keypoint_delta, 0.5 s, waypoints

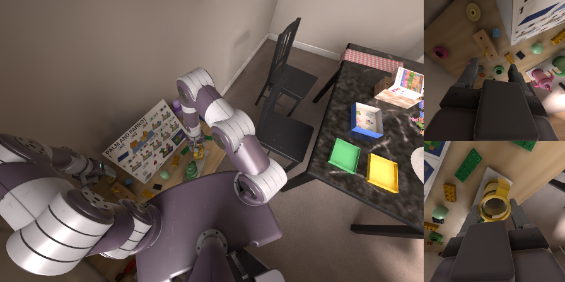R -82 805 383, 4 100 -4, 94 -2 34, 66. L -486 694 181, 1 100 0, 95 -1 32, 68. Base. Camera 939, 0 89 46, 100 0 0

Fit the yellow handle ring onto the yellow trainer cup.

R491506508526500486507495479 L500500500500500499500500499 B500500500
